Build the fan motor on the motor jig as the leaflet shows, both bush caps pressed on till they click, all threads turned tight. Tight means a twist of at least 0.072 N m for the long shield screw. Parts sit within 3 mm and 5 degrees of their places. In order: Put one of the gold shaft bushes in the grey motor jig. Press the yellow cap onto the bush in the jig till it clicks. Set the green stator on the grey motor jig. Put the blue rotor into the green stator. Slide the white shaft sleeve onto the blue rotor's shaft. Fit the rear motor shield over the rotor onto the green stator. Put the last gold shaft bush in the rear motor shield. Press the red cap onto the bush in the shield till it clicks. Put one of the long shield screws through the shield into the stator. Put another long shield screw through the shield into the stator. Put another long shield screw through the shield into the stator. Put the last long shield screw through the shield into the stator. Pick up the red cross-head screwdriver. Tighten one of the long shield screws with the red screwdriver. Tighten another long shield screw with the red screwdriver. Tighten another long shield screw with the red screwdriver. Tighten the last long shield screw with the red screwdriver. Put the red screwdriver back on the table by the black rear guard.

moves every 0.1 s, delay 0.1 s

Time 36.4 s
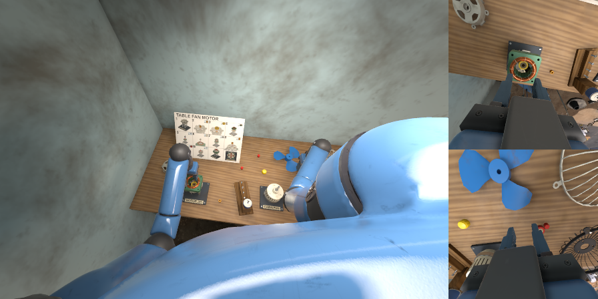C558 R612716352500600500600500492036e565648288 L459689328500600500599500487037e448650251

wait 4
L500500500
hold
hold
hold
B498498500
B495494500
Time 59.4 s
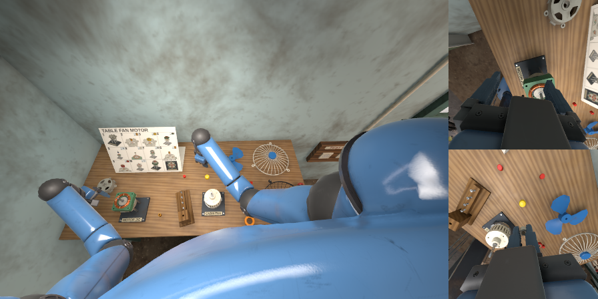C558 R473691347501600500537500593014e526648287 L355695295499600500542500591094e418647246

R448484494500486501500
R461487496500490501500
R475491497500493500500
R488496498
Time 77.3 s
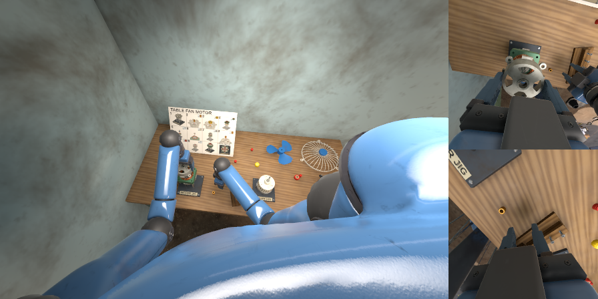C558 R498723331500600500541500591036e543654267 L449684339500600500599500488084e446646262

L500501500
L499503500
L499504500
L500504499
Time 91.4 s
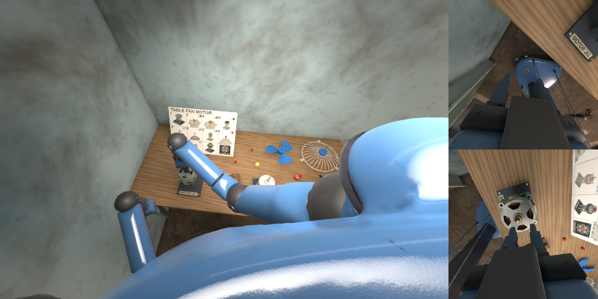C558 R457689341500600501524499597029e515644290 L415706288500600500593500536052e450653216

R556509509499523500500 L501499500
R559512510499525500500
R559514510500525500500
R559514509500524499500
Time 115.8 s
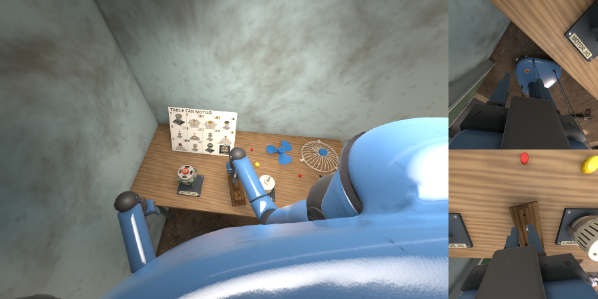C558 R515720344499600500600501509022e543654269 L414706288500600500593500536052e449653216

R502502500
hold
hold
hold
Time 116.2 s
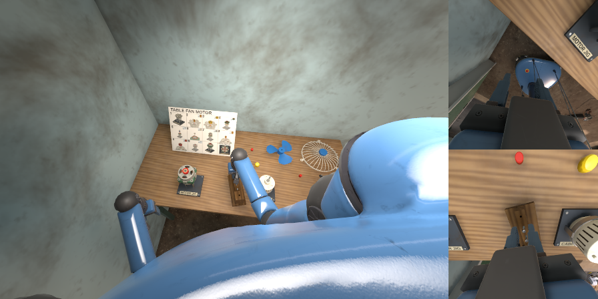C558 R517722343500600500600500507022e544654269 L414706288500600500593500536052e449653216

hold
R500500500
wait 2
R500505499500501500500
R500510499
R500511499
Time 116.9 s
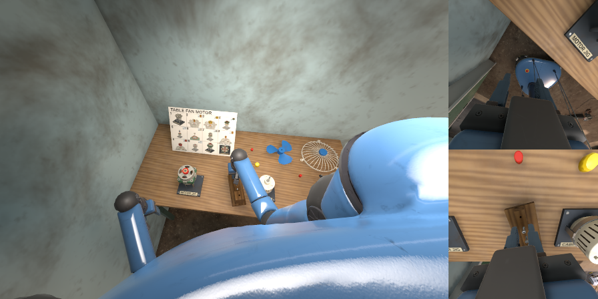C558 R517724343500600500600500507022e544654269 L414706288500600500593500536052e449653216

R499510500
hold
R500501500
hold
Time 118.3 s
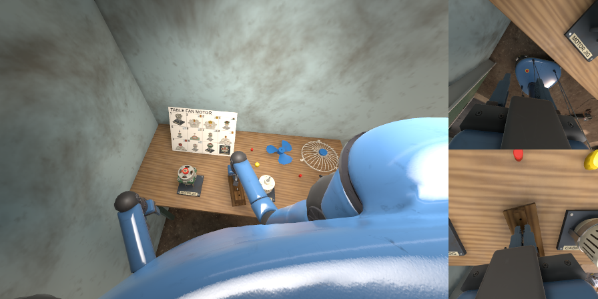C558 R517727343500600501600500507008e544654269 L414706288500600500593500536052e449653216

R500472500
R498462500499501500500
R490459501499505500500
R478461503500510500500
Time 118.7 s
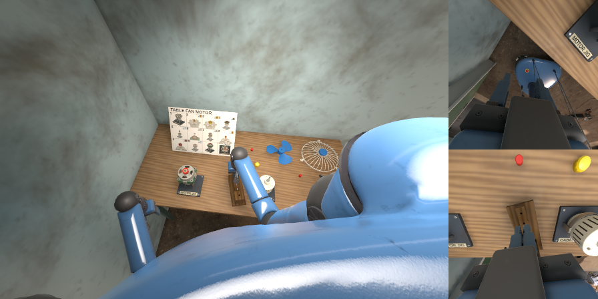C558 R516715343500600500600500506008e544654268 L414706288500600500593500536052e449653216

R464467505500516500500
R452473506499520501500
R446475506499523501500
R444475507499524500500
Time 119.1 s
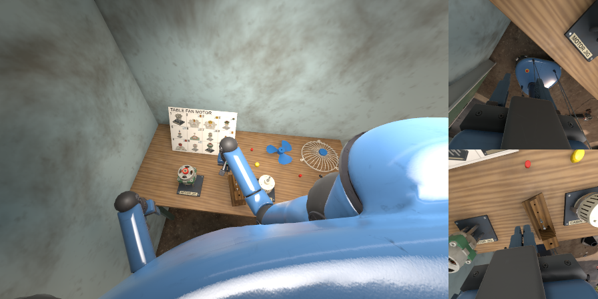C558 R504701345500600501599500487008e539653275 L414706288500600500593500536052e449653216

R444476507499525500500
R445477506500525501500
R448480505500523501500
R454485504500520501500
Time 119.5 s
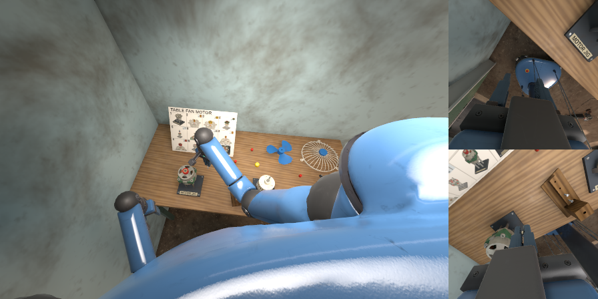C558 R477690348500600500585500448008e526648287 L414706288500600500593500536052e449653216

R468498504500514501500
R482510502500508500500
R492513501500504500500
R499510500
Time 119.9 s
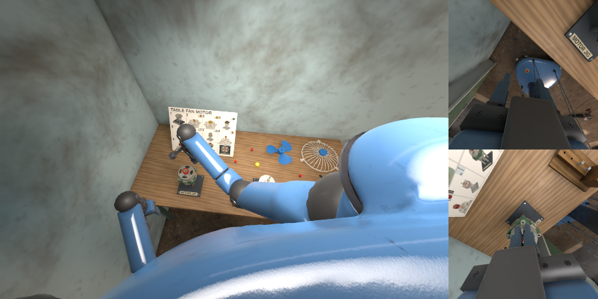C558 R462688349500600499572500430008e517643293 L415706288500600500593500536052e449653216

R501506500
R501503500
R500502500
hold
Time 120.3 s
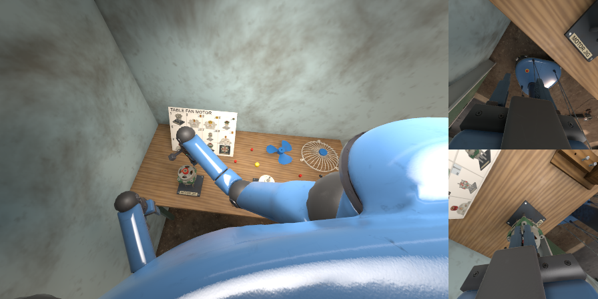C558 R461691350500600500571500429008e516643293 L414706288500600500593500536052e449653216

hold
hold
hold
R500501499
R499503498
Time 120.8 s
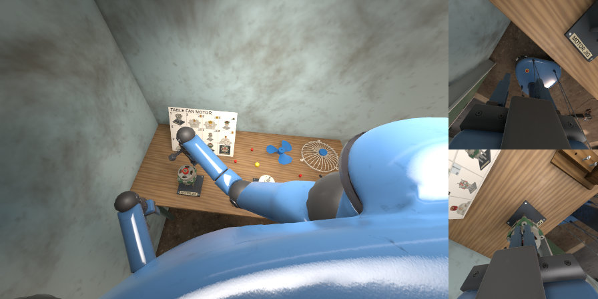C558 R461692350500600500571500429008e516643293 L414706288500600500593500536052e449653216

R499505498
R500505499
R500505500
R500505500
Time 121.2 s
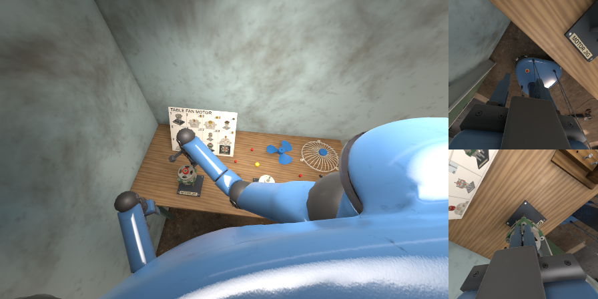C558 R461694349500600500571500429008e516644293 L414706288500600500593500536052e449653216

R500505500
R500505500
R500505500
R500504500
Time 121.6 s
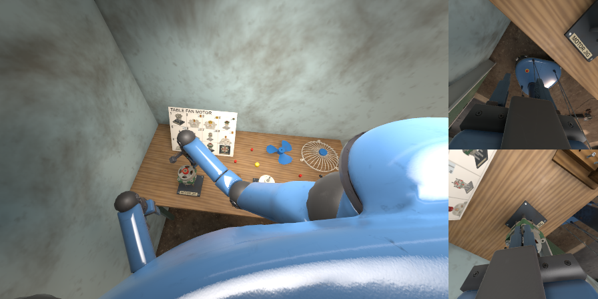C558 R461697349500600500571500429008e516644293 L414706288500600500593500536052e449653216

R500505500
R501505500
R501505500
R500505500
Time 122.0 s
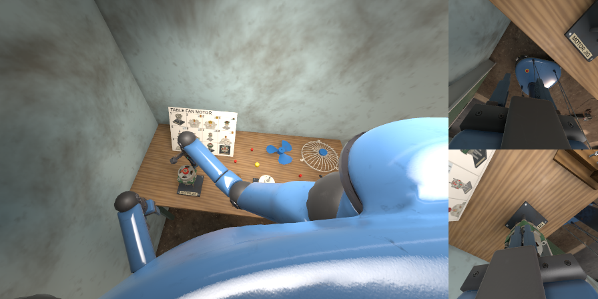C558 R461699349500600500571500429008e517644292 L414706288500600500593500536052e449653216

R500505500
R500504500
R500505499
R500505499
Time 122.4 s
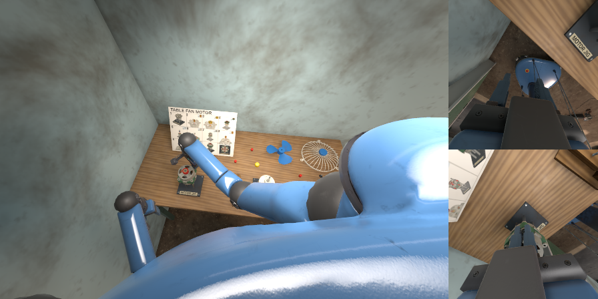C558 R461701349500600500571500429008e517644292 L414706288500600500593500536052e449653216

R500505500
R500505500
R500505500
R499504500
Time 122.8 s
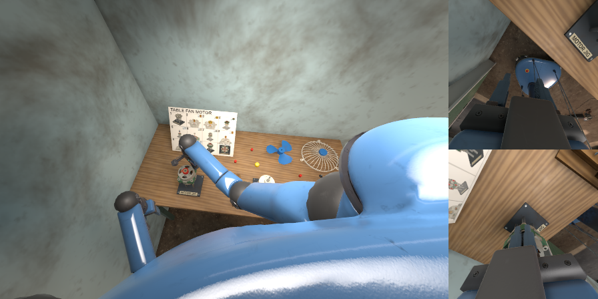C558 R461703349500600500571500429008e517644292 L414706288500600500593500536052e449653216

R500500500
hold
hold
hold
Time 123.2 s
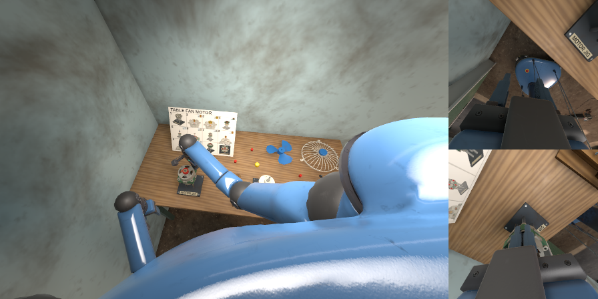C558 R461703349500600500571500429008e517644292 L414706288500600500593500536052e449653216

hold
hold
R499500500500500500510
R499500500500500500508
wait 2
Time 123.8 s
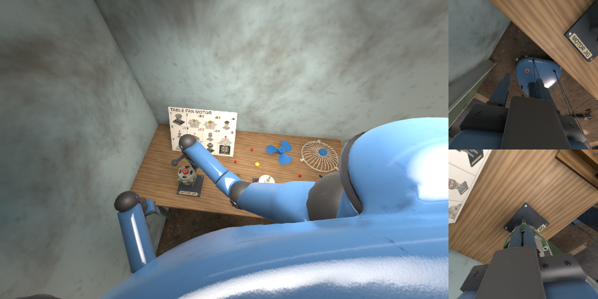C558 R461703349500600500571500429008e517644292 L414706288500600500593500536052e449653216

hold
hold
R500496500
R501490500
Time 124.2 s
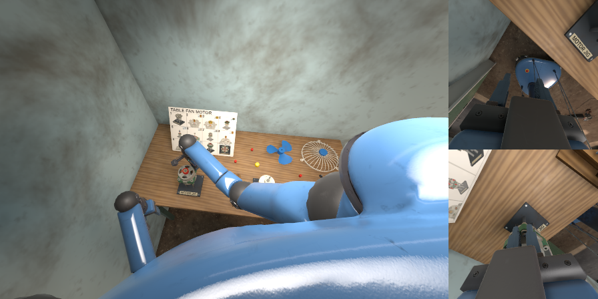C558 R461703349500600500571500429016e517644292 L414706288500600500593500536052e449653216

R504484499500498500500
R509481498500495500500
R518486495500489500506
R530499493500481500500
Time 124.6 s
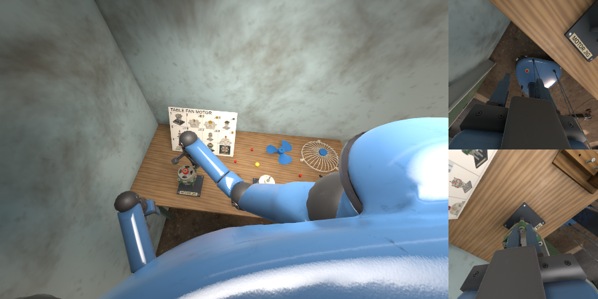C558 R463696348500600500575500434016e518645291 L414706288500600500593500536052e449653216

R541512490500475500500
R547520489500473500500
R548524489500471500500
R548525489501471500500
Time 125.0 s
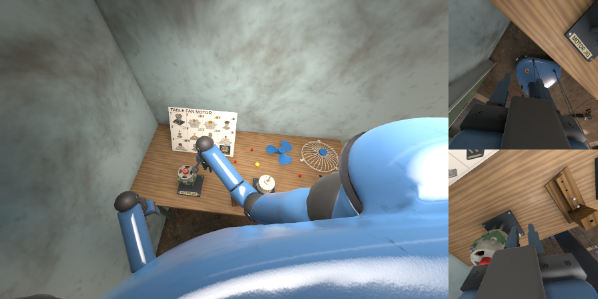C558 R482702344499600500594500467022e529650283 L414706288500600500593500536052e449653216

R548525488501471499500
R548525488500470499500
R546524489500471500500
R542523490500474500500
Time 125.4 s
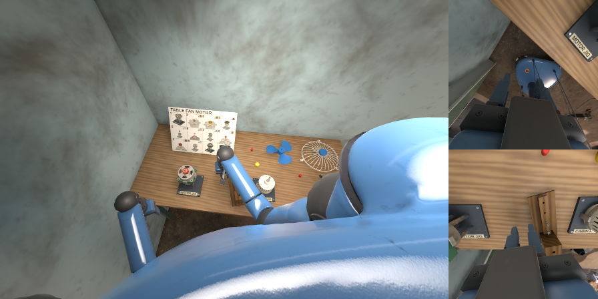C558 R503714339499600500599501512022e541654271 L414706288500600500593500536052e449653216

R534520492501479499500
R520513495501487499500
R509507498500494499500
R504504499500497499500
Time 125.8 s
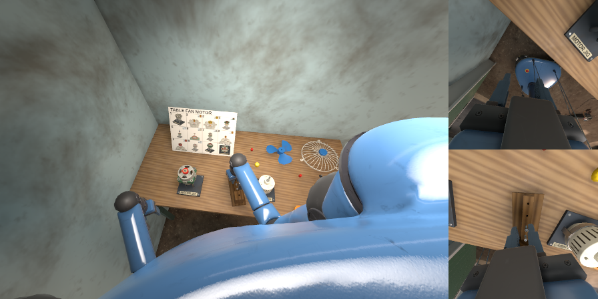C558 R516721336500600500593500537022e546654263 L414706288500600500593500536052e449653216

R502502500
hold
R501500500
hold
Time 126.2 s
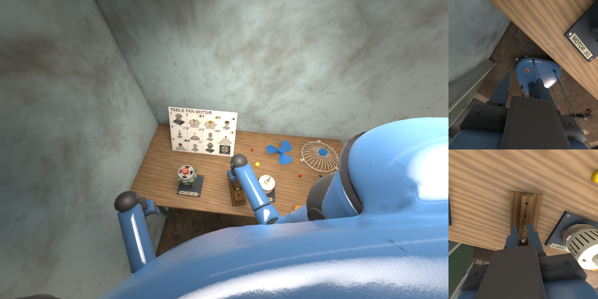C558 R517722336500600500592499539022e546654262 L414706288500600500593500536052e449653216

hold
hold
R500502500
R500505500
R500508499500500501500
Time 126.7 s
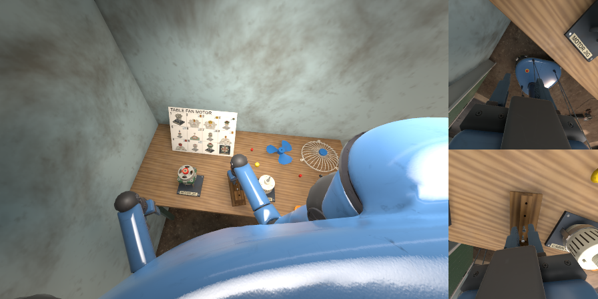C558 R517722336500600500592499539022e546654262 L414706288500600500593500536052e449653216

R500510499
R501510499
R500506500
R500503500
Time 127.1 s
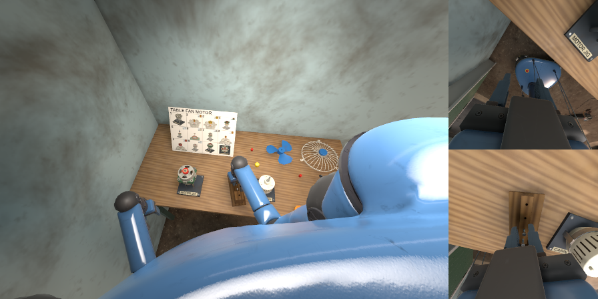C558 R517726335500600500592500539022e546654262 L414706288500600500593500536052e449653216

hold
hold
R500499500499499500478
hold
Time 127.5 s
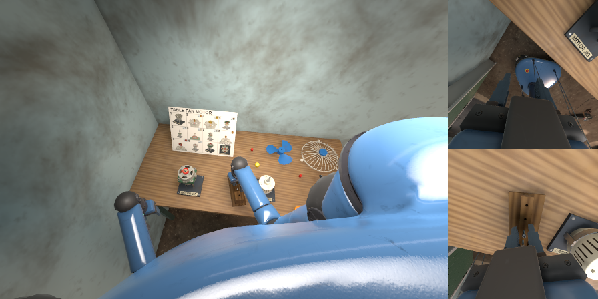C558 R517727335500600500592500539022e546654262 L414706288500600500593500536052e449653216

R500500500500500500500
hold
hold
hold
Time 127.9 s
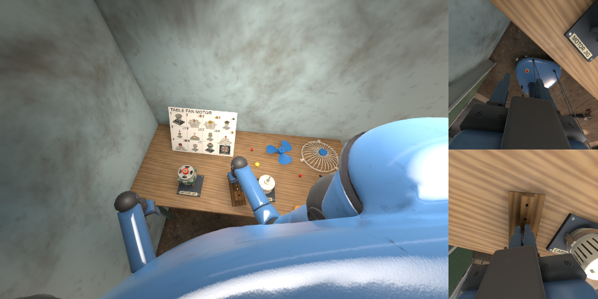C558 R517727335500600500592501540008e546654263 L414706288500600500593500536052e449653216

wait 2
R500492500
R500482500
R500471500
R498462500500499500500
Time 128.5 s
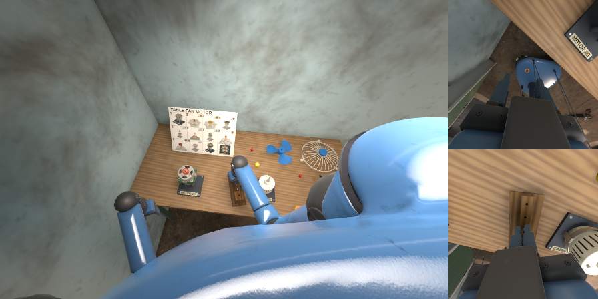C558 R517724335500600500592500540008e546654262 L414706288500600500593500536052e449653216

R489459499500493500500
R477463498500486500500
R463469498500478500500
R453475498499471500500
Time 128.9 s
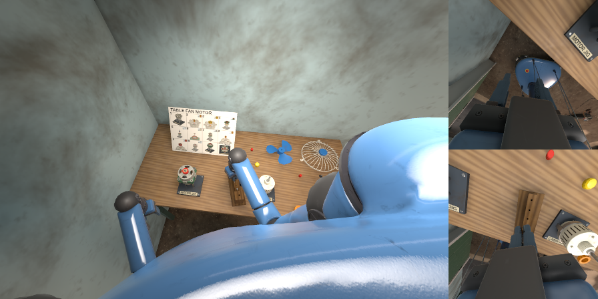C558 R513708335499600500589500546008e546654263 L414706288500600500593500536052e449653216

R447477498499467500500
R446478497500466500500
R446478496500466501500
R445478496500467501500
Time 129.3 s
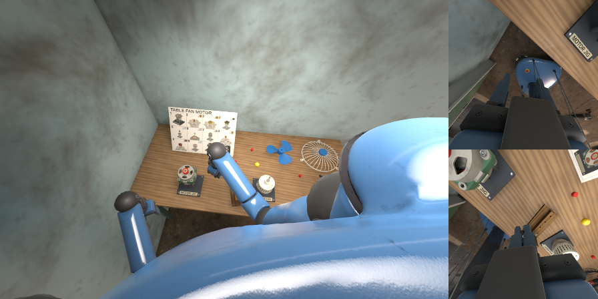C558 R490696334500600500554500584008e538653272 L414706288500600500593500536052e449653216

R446479497500467500500
R446479497500466500500
R446480497500466501500
R447484497500467501500
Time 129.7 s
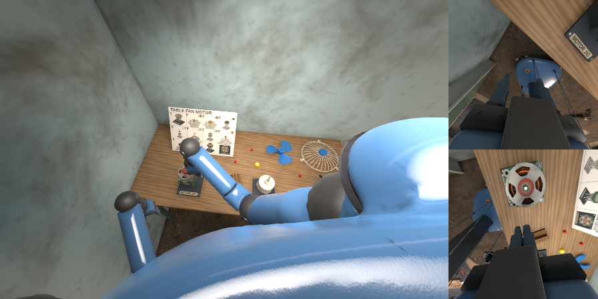C558 R465686333501600500504500600008e523649282 L414706288500600500593500536052e449653216

R450493497500469500500
R455503497500472500500
R468515498500480501500
R481522499500489501500
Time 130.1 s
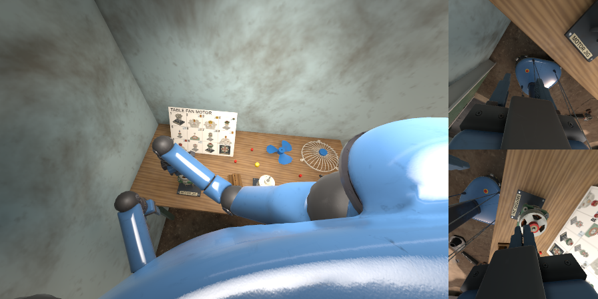C558 R445683331501600500462500593008e507641288 L414706288500600500593500536052e449653216

R493519500500495501500
R499512501
R501507500
R501504500
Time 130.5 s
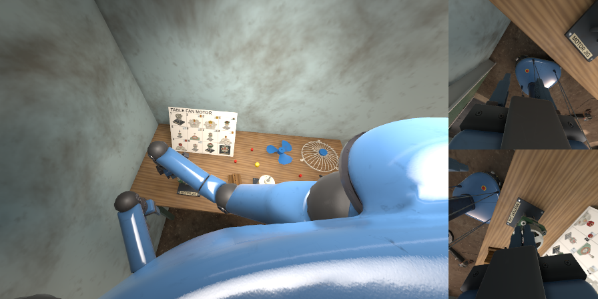C558 R438691331500600500448500585008e505640289 L414706288500600500593500536052e449653216

hold
hold
R500500500
hold
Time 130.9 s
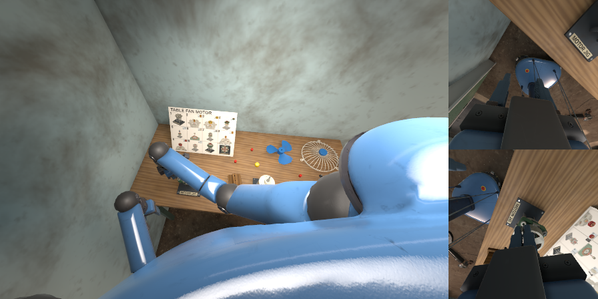C558 R438692331500600500448500585008e505640289 L414706288500600500593500536052e449653216

hold
hold
R500502500
R500504499501500500500
R500504499
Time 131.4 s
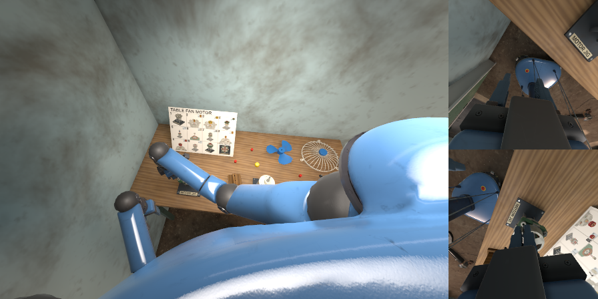C558 R438693331500600500448500585008e505640289 L414706288500600500593500536052e449653216

R500504500
R500505500
R500505500
R500504500
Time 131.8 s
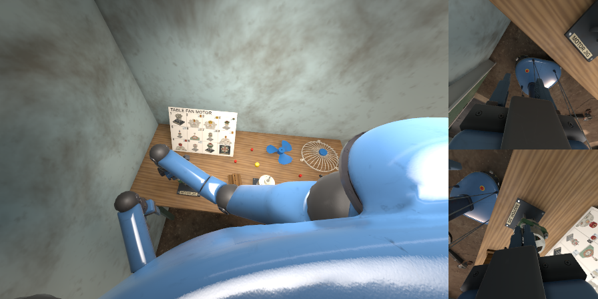C558 R438695331500600501448499585008e505640288 L414706288500600500593500536052e449653216

R500505500
R500505500
R500504500
R500504500
